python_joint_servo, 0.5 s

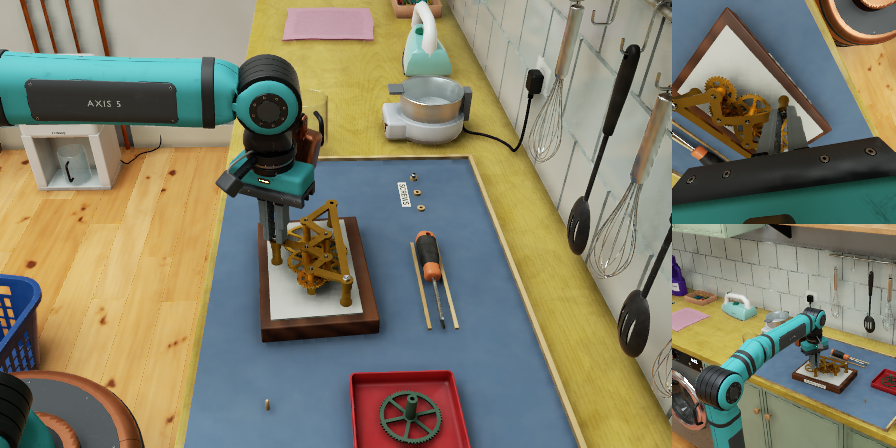R joints -4 -6 100 0 86 -62, 595 43 103, -1 0 -100, -91 41 1, 10. Camera 654 -714 694, 3 79 -61, 100 -4 1
arm.servo_j([-0.078, -0.102, 1.750, 0.004, 1.498, -1.075])
arm.gripper.move(0.010)

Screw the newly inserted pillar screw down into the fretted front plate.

arm.servo_j([-0.078, -0.105, 1.751, 0.003, 1.492, 0.190])
arm.gripper.move(0.008)
